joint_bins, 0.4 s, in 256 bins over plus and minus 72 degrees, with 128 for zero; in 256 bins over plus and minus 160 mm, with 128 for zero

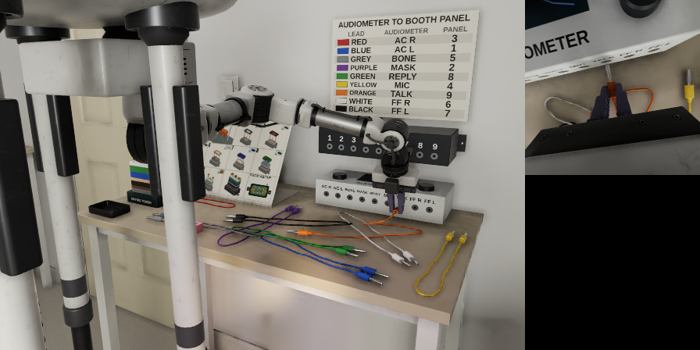R joints -7 96 102 89 -77 -75 -85, 771 -330 48, 33 0 -94, 0 -100 0, 12. Torso joints 668. Base. Camera -361 -603 438, 82 51 -26, 52 -85 -1

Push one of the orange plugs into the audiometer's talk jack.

129 127 128 124 128 128 131 0 128 128 128 128
